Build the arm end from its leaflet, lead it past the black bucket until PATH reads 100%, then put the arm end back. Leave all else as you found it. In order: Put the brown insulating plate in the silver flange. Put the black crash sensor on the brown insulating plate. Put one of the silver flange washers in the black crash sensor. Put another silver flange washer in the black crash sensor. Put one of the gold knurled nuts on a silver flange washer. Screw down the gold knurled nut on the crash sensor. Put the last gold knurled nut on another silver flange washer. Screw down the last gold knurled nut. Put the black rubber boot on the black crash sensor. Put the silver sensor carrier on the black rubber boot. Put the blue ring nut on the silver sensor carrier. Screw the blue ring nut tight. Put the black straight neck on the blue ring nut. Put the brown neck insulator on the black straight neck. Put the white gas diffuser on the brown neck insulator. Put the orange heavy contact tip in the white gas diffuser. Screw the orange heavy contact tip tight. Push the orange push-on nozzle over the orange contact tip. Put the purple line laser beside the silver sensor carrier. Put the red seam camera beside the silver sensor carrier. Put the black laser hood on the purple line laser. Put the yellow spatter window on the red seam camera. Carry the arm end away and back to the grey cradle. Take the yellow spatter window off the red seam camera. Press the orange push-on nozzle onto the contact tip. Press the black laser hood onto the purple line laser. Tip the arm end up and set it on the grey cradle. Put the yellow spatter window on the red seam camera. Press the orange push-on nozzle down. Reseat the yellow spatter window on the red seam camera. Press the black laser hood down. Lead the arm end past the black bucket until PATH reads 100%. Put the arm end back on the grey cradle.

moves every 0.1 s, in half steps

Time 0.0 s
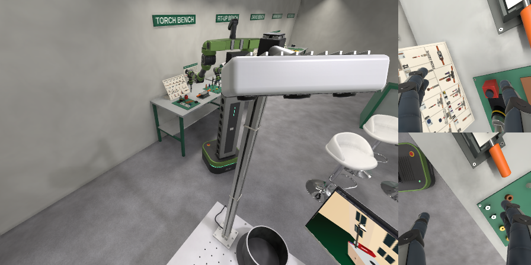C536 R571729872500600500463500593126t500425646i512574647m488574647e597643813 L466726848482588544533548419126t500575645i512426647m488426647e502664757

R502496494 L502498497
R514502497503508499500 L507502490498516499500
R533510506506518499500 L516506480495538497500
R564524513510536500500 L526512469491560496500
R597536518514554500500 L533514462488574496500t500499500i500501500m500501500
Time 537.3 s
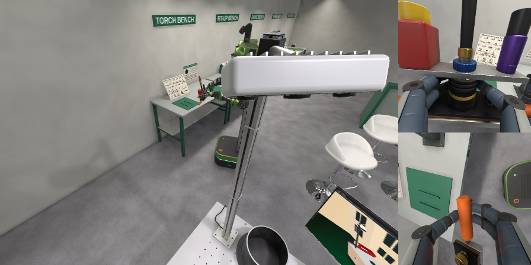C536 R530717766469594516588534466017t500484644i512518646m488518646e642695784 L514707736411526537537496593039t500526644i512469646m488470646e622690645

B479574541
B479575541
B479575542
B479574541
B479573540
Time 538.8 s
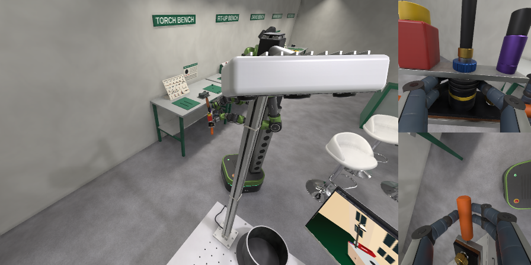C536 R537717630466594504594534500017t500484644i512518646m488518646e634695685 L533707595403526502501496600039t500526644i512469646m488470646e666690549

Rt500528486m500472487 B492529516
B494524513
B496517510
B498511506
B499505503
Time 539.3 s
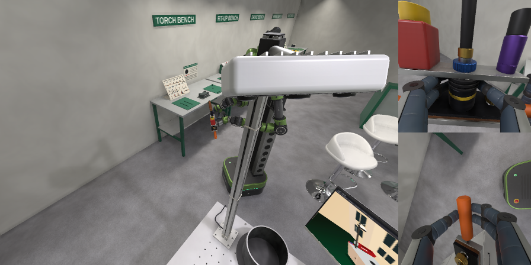C536 R540717616465594503594534504017t500484644i512518646m488518646e635695674 L537707582403526499498496600039t500526644i512469646m488470646e673690539

B499504502
B498507504
B496514507
B495520511
B493526515
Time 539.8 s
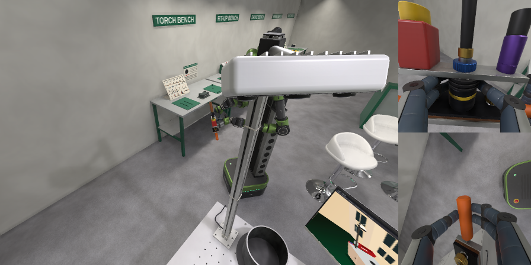C536 R542717609466594501594534506017t500484644i512518646m488518646e637695669 L540707575403526496495497600039t500526644i512469646m488470646e677690535

B492532518
B490538521
B489543524
B487548527
B486552530
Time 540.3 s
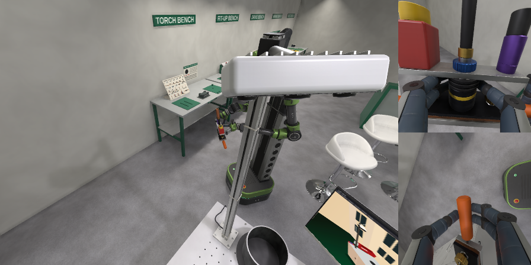C536 R552717580466594498593534514017t500484644i512518646m488518646e641695649 L553707546404526488487497599039t500526644i512469646m488470646e691690519

B484556532
B483560534
B482564536
B481567538
B480570540
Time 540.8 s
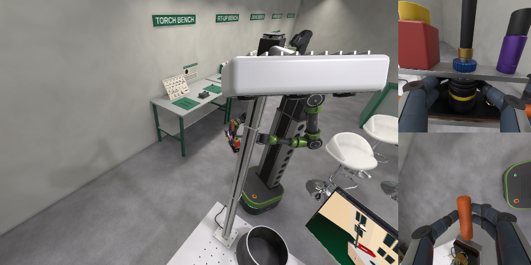C536 R571717538466594494590534525017t500484644i512518646m488518646e650695619 L577707504406526476474497597039t500526644i512469646m488470646e717690496

B480572541
B479573541
B479574542
Rt500527487m500472486 B479574542
B479574543
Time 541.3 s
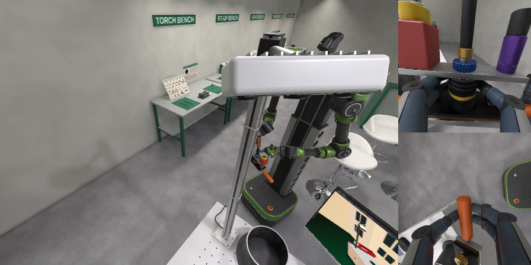C536 R601717492467594489586534539017t500484644i512518646m488518646e666695584 L611707459411526463460496592039t500526644i512469646m488470646e751690472

B479574542
B479574542
B479572540
B480569539
B481567538
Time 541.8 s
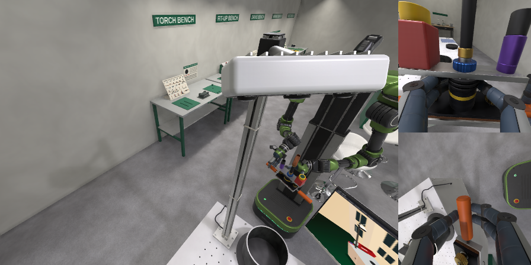C536 R636717452469594485579534551017t500484644i512518646m488518646e688695553 L651707421417526450447496585039t500526644i512469646m488470646e787690454

B482564537
B483561535
B485556532
B486552529
B487548527
